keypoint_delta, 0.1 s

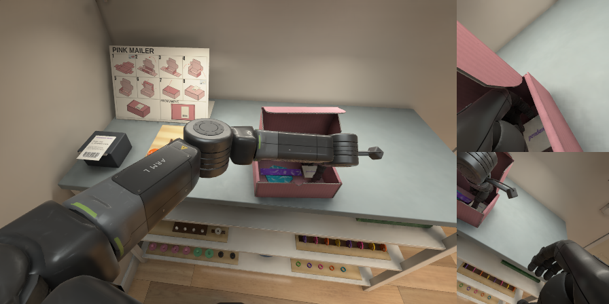R 441 361 130, 1 100 8, 22 -8 97, 44, tips 15 17 124, 21 77 126, 4 76 125, -12 77 122, -27 79 109. L 268 528 434, 0 100 0, -2 0 -100, 36, tips 15 -12 124, 15 -82 126, 7 -43 74, -10 -40 66, -21 -39 59. Base. Head 23 44. Camera 1412, -1 71 70, 100 1 0

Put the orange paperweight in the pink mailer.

R500500500499500496501499504t500500500m500500500r500500500l500500500 L500458498501501505501501496t500500500i500500500m500500500r500500500l500500500
